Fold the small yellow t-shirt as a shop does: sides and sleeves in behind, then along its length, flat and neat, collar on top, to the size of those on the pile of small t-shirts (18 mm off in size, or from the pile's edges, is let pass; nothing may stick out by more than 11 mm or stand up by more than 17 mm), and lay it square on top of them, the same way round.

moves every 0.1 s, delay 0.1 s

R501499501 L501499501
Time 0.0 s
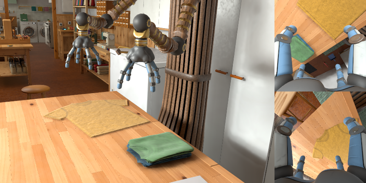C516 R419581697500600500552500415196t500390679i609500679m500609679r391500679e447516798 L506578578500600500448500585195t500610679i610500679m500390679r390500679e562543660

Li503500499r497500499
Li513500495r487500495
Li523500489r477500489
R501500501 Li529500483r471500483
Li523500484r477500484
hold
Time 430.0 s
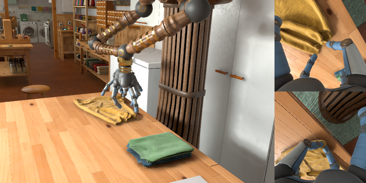C516 R482631700499600500543500410000t500501671i640500661m500520677r360500661e426557788 L488616604501600500590500544052t500542679i640500660m500471679r362500661e566491563

L497495486
L498497489
L498499493
L499499497
L500499499
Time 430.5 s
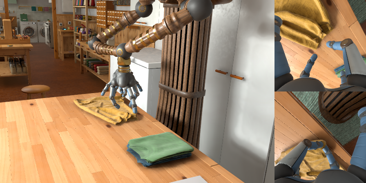C516 R482631700499600500543501410000t500501671i640500661m500520677r360500661e426558788 L486615599501600500590500544052t500542679i640500660m500471679r362500661e568490563

hold
hold
hold
Lt500516501m500494500
Lt500522503
Lt500522503
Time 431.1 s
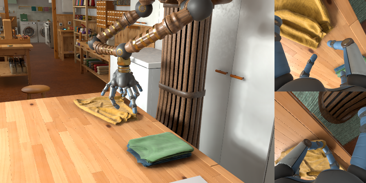C516 R482631700499600500543501410000t500501671i640500661m500520677r360500661e426557788 L486614598500600500590500544069t500556681i640500660m500467679r362500661e568490563

Lt500522501
Lt500522499
Lt500522498
Lt500522497
Lt500522495
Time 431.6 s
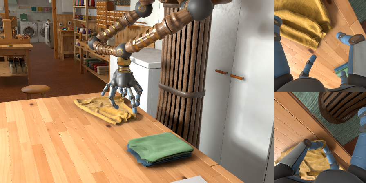C516 R482631700499600500543501410000t500501671i640500661m500520677r360500661e426557788 L486614598500600500590500544109t500594680i640500660m500465679r362500661e568490563

Lt500522494
Lt500519494
Lt500514496
Lt500510497
Lt500509497
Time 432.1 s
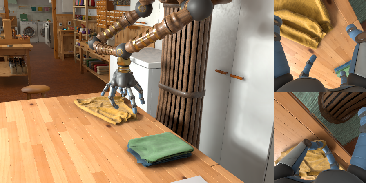C516 R482631700499600500543501410000t500501671i640500661m500520677r360500661e426557788 L486614598500600500590500544133t500618673i640500660m500465679r362500661e568490563

Lt500508497
Lt500508497
Lt500507497
Lt500507497
Lt500507496
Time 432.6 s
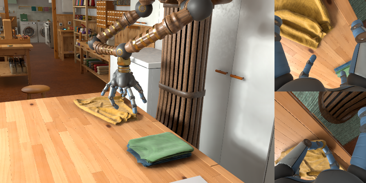C516 R482631700499600500543501410000t500501671i640500661m500520677r360500661e426557788 L486614598500600500590500544146t500631668i640500660m500465679r362500661e568490563

Lt500507496
Lt500507495
hold
L500501502
L500503503t500501500
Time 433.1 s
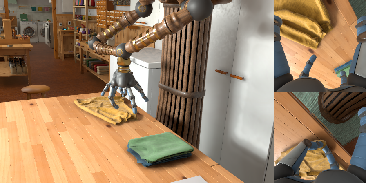C516 R482631700499600500543501410000t500501671i640500661m500520677r360500661e426557788 L486615598501600500590500544155t500640662i640500660m500465679r362500661e568490563

L500507504t500500501
L500510504t500499501e492505501
L500512504e493509501
L499513504e494512501
L500515505t500499500e494513501
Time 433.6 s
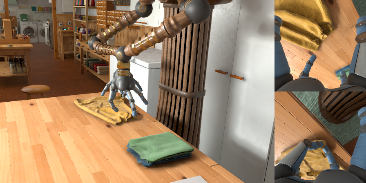C516 R482631700499600500543501410000t500501671i640500661m500520677r360500661e426558788 L486621600501600500590500544154t500639663i640500660m500465679r362500661e566494563

L501515504e495512501
L501514502e496511501
L500514502
L500515502t500501500
L501515502
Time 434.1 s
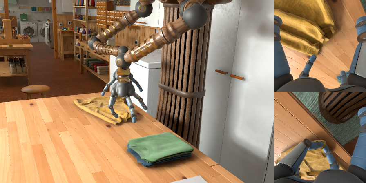C516 R482631700499600500543501410000t500501671i640500661m500520677r360500661e426557788 L486629601501600500590500544154t500638663i640500660m500465679r362500661e564500564

L501513501
L500511501
L500507501
L500504502
hold
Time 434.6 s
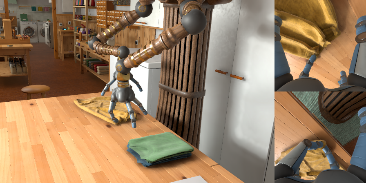C516 R482631700499600500543501410000t500501671i640500661m500520677r360500661e426557788 L486635601501600500590500544154t500639663i640500660m500465679r362500661e563505564

L501500501
L501500501
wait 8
L500501501
hold
L501500501
L501499501
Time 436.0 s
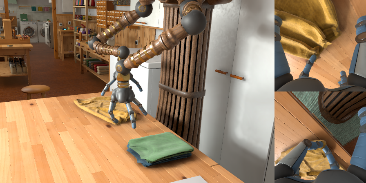C516 R482631700499600500543501410000t500501671i640500661m500520677r360500661e426557788 L486635601500600500590500544154t500639663i640500660m500465679r362500661e563505564

hold
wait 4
L499500500
L498499500
L497499499
L497500498
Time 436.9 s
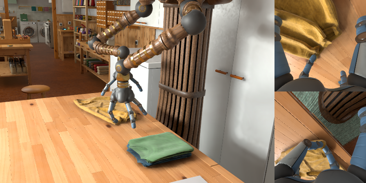C516 R482631700499600500543501410000t500501671i640500661m500520677r360500661e426557788 L485635600500600500590500544154t500639663i640500660m500466679r362500661e563505564

L496500498
L494499497
L493500496
L493500495
L493500496
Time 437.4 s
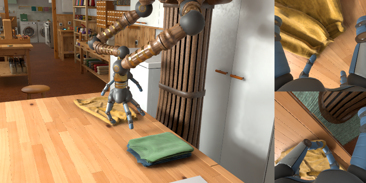C516 R482631700499600500543501410000t500501671i640500661m500520677r360500661e426557788 L482635598500600500590500544153t500639663i640500660m500466678r362500661e561506565

L493500496
L492500495
L492500495
L492500496
L492500496
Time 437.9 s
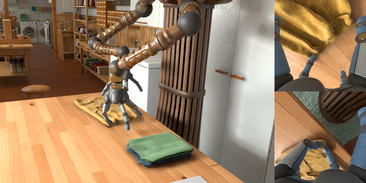C516 R482631700499600500543501410000t500501671i640500661m500520677r360500661e426557788 L477635595501600500590500544153t500639663i640500660m500467678r362500661e559506565

L492500496
L492500496
L492500496
L492500496
L492500496
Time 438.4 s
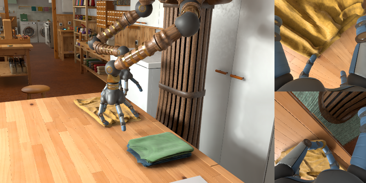C516 R482631700499600500543501410000t500501671i640500661m500520677r360500661e426557788 L473635592500600500590500544153t500639663i640500660m500467678r362500661e556507566

L492500497
L492500496
L492500496
L491500497
L491500497
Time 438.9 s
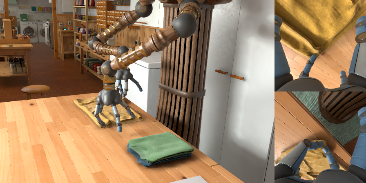C516 R482631700499600500543501410000t500501671i640500661m500520677r360500661e426557788 L468635589500600500590500544152t500639663i640500660m500467678r362500661e553509567

L491500497
L491500496
L492500497
L493500497
L494500498
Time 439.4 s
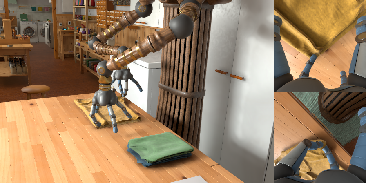C516 R482631700499600500543500410000t500501671i640500661m500520677r360500661e426557788 L463635587501600500590500544152t500639663i640500660m500468678r362500661e550510568

L494500499
L495500499
L497500500
L498500500
hold
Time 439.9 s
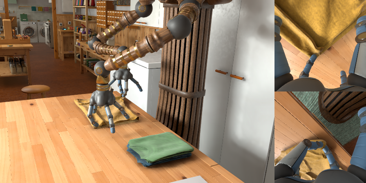C516 R482631700499600500543500410000t500501671i640500661m500520677r360500661e426557788 L461635586500600500590500544152t500639663i640500660m500468678r362500661e548511568

hold
L500500501
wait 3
L501498501
L500497501
L500494501
L501491501
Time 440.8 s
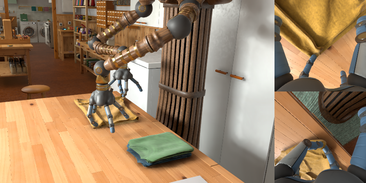C516 R482631700499600500543500410000t500501671i640500661m500520677r360500661e426557788 L460635586500600500590500544153t500639663i640500660m500466679r362500661e548510568

L501487501
L500484501
L500482501
L501481502e502488498
L504481503e501486498
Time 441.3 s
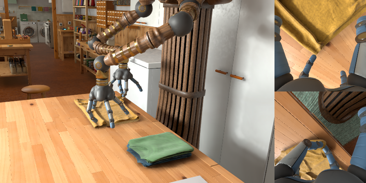C516 R482631700499600500543500410000t500501671i640500661m500520677r360500661e426557788 L460627586500600500590500544154t500639663i640500660m500465679r362500661e550505567

L506480504
L510481507
L514482509
L517482511
L519483513
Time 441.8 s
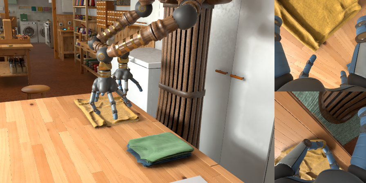C516 R482631700500600500543500410000t500501671i640500661m500520677r360500661e426557788 L467616590500600499590500544154t500639663i640500660m500465679r362500661e556497565

L520485514e512488497
L521486514e513487497
L520487514e511491498
L519489513e512493497
L518490513e509493499
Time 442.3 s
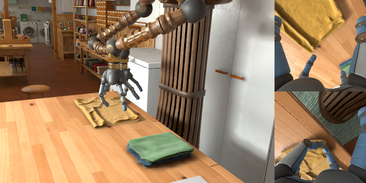C516 R482631700499600500543500410000t500501671i640500661m500520677r360500661e426557788 L477608597500600499590500544154t500639663i640500660m500465679r362500661e564491563

L518490513e509493499
L517491514e508492499
L517492516
L517492517
L517492517
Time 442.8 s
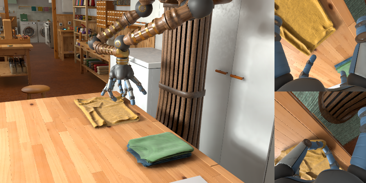C516 R482631700499600500543501410000t500501671i640500661m500520677r360500661e426557788 L487604604500600499590500544154t500639663i640500660m500465679r362500661e570487563

L516493517
L515495517e505495499
L514496515
L512497513
L509498511
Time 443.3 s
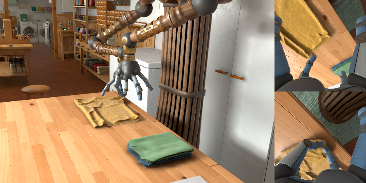C516 R482631700499600500543501410000t500501671i640500661m500520677r360500661e426557788 L494601611500600499590500544154t500639663i640500660m500465679r362500661e573485563

L507498509
L505499506
L503499504
L502499503
hold
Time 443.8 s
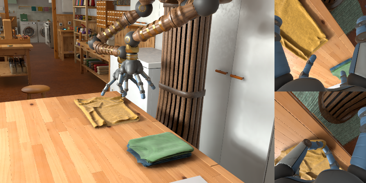C516 R482631700499600500543501410000t500501671i640500661m500520677r360500661e426557788 L496601614500600500590500544154t500639663i640500660m500465679r362500661e574485563

hold
hold
Lt500479513m500494499
Lm500493500
Lt500478512m500492500
Lt500484507m500490501
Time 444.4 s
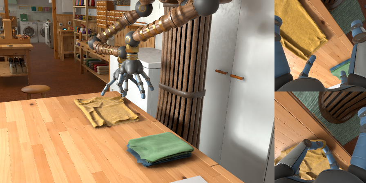C516 R482631700499600500543501410000t500501671i640500661m500520677r360500661e426557788 L497601614500600500590500544141t500620675i640500660m500460679r362500661e574485563

Lt500487505m500490501
Lt500489503m500490501
Lt500491502m500490501
Lt500491501m500490500
Lt500491501m500490500
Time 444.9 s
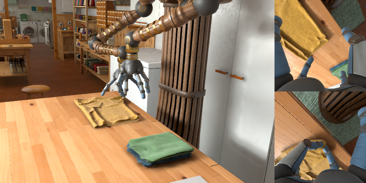C516 R482631700499600500543501410000t500501671i640500661m500520677r360500661e426557788 L497601614500600500590500544136t500600682i640500660m500445680r362500661e574485563

Lt500491500m500491499
Lt500491500m500490500
Lt500491499m500490499
Lt500478501m500511500r499500499
Lt500475501m500506502r498500499
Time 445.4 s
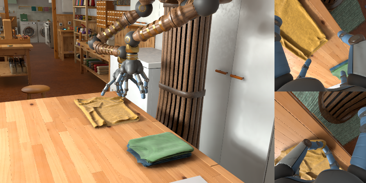C516 R482631700499600500543501410000t500501671i640500661m500520677r360500661e426557788 L497601614500600500590500544134t500586682i640500660m500432679r362500661e574485563

Lt500479501
Lt500481500m500506502
Lt500483500m500506502
Lt500483499m500507501
Lt500483498m500509500
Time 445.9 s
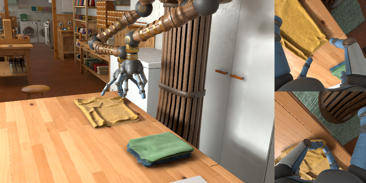C516 R482631700499600500543501410000t500501671i640500661m500520677r360500661e426557788 L497601614500600500590500544084t500549683i640500660m500445683r360500660e574485563

Lt500483497m500510499
Lt500484497m500510499
Lt500489498m500510499
Lm500509499
Lm500509499
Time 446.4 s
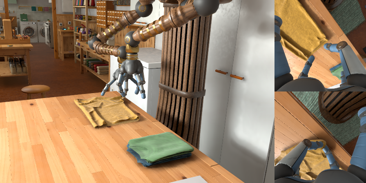C516 R482631700499600500543501410000t500501671i640500661m500520677r360500661e426557788 L497601614500600500590500544051t500528679i640500660m500458682r360500660e574485563

Lm500509499
L500500501m500510498
L501502501m500509498
L503506501
L505511500
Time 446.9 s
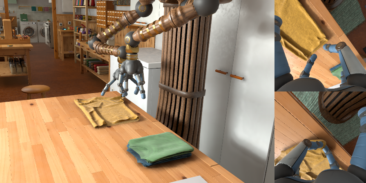C516 R482631700499600500543500410000t500501671i640500661m500520677r360500661e426557788 L497602614501600500590500544036t500527679i640500660m500472679r360500660e574486563

L506516499e502509499
L507519499e502511499
L507520499500500501500e504513499
L508521499
L508521499
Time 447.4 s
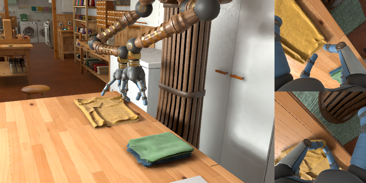C516 R482631700499600500543500410000t500501671i640500661m500520677r360500661e426557788 L500612613500600500590500544035t500527679i640500660m500473679r360500660e577492562

L508521499500500500500
L508521499
L507519499
L506517499
L505513499e500506500
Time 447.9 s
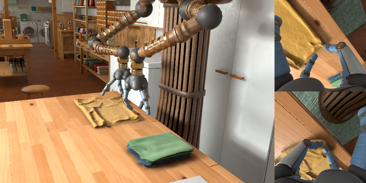C516 R482631700499600500543500410000t500501671i640500661m500520677r360500661e426557788 L504623612500600500590500544035t500527679i640500660m500473679r360500660e579501563

L503507500
L502503502
L501500502
hold
hold
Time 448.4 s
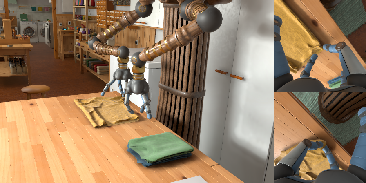C516 R482631700499600500543501410000t500501671i640500661m500520677r360500661e426558788 L505626611500600500590500544035t500527679i640500660m500473679r360500660e579501563

L500501503
L499502504
L498505506
L497507507
L498508506
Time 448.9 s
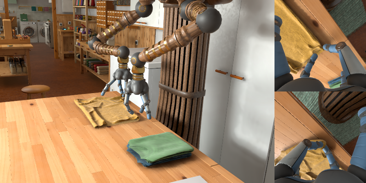C516 R482631700499600500543501410000t500501671i640500661m500520677r360500661e426558788 L504628613500600500590500544035t500527679i640500660m500473679r360500660e578504563

L499508504
L500508502
L501508500
L502507499
L502506498
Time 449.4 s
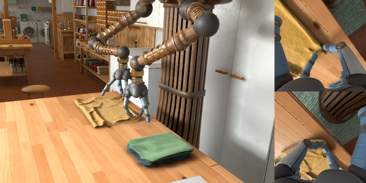C516 R482631700499600500543501410000t500501671i640500661m500520677r360500661e426558788 L504633614500600500590500544035t500527679i640500660m500473679r360500660e577508564

L502504497
L503503497
L502502498
L501501499
L501500500
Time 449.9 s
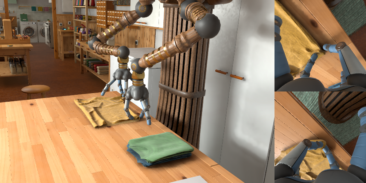C516 R482631700499600500543501410000t500501671i640500661m500520677r360500661e426558788 L505635612500600500590500544035t500527679i640500660m500473679r360500660e578508564

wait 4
L500500501
hold
hold
L501500502
hold
L501500501
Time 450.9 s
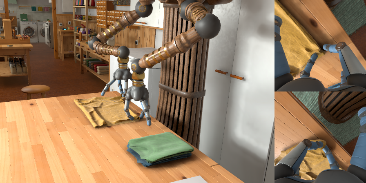C516 R482631700499600500543501410000t500501671i640500661m500520677r360500661e426558788 L505635611500600500590500544035t500527679i640500660m500473679r360500660e579509564

L500500501
hold
hold
L501501501
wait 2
Lt500492501m500506500
Lt500488498m500511495
Lt500487497m500512495
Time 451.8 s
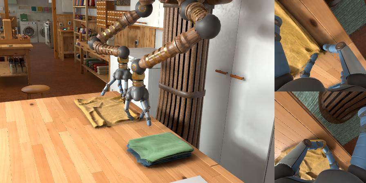C516 R482631700499600500543501410000t500501671i640500661m500520677r360500661e426558788 L505636611500600500590500544028t500523680i640500660m500476678r360500660e579509564

L500500501t500485495m500512494
Lt500485493m500510495
Lt500484492m500510495
Lt500484490m500509495
Lt500483490
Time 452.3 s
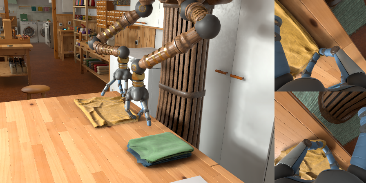C516 R482631700499600500543501410000t500501671i640500661m500520677r360500661e426558788 L505636611500600500590500544000t500506675i640500660m500487673r360500660e579509564

Lm500510495
Lm500510495
Lm500510495
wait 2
R500499501
R499498501 L501499502
R498497500
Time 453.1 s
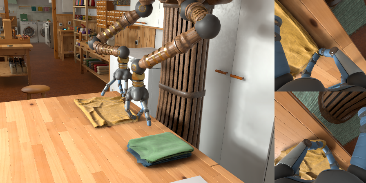C516 R482631700499600500543501410000t500501671i640500661m500520677r360500661e426557788 L505636611500600500590500544000t500505675i640500660m500486674r360500660e579509564

R498496500
R496495499 L501498501
R494493498
R492492497 L501497502
R490492496 L501497502
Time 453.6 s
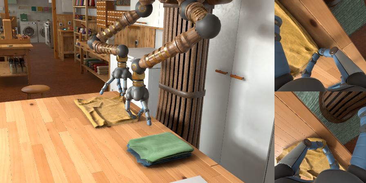C516 R479628699499600500543501410000t500501671i640500661m500520677r360500661e425556787 L505635612500600500590500544000t500505675i640500660m500486674r360500660e579508564

R489493495 L500496501
R488495494 L500496501
R485495493 L500496500501500501500
R483496493 L499496500502500501500
R482496491499500500500 L499495499503500502500
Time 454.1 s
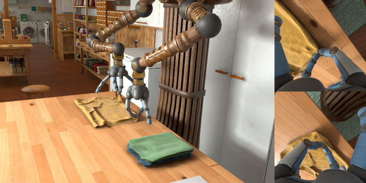C516 R472625695500600500543501410000t500501671i640500661m500520677r360500661e423553787 L505633611499600501590500544000t500505675i640500660m500486674r360500660e580507563

R480497491 L498494499503500502500
R480497491 L498494499503500501500
R480498491 L497494498503500501500
R481499491 L496495498502500501500
R482500491 L495496498501500501500
